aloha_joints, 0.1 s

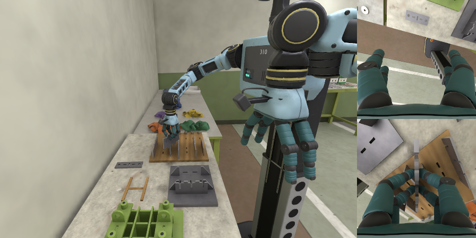R joints 58 57 -86 102 -113 72 -82, 433 -259 143, 1 -1 -100, 65 -76 1, 0, tips 19 -7 130, 19 8 131, -19 8 131, -19 -7 131. L joints 84 96 -74 127 -83 98 -59, 343 381 392, 0 0 -100, 0 -100 0, 112, tips 19 66 131, 19 -66 131, -19 -66 131, -19 66 131. Torso joints 936. Base. Camera 587 637 583, -20 -92 -35, -97 23 -3
[1.465, 1.681, -1.286, 2.214, -1.454, 1.707, -1.029, 1.00, 0.019, 0.066, 0.131, 0.019, -0.066, 0.131, -0.019, -0.066, 0.131, -0.019, 0.066, 0.131, 1.012, 0.996, -1.499, 1.778, -1.978, 1.249, -1.439, 0.00, 0.019, -0.007, 0.130, 0.019, 0.008, 0.131, -0.019, 0.008, 0.131, -0.019, -0.007, 0.131, 0.936, 0.000, 0.000, 0.000]

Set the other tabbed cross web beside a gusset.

[1.465, 1.682, -1.286, 2.214, -1.454, 1.706, -1.030, 1.00, 0.019, 0.066, 0.131, 0.019, -0.066, 0.131, -0.019, -0.066, 0.131, -0.019, 0.066, 0.131, 0.986, 0.938, -1.490, 1.836, -2.030, 1.294, -1.110, 0.00, 0.019, 0.016, 0.115, 0.019, -0.029, 0.102, -0.019, -0.028, 0.103, -0.019, 0.028, 0.103, 0.936, 0.000, 0.000, 0.000]
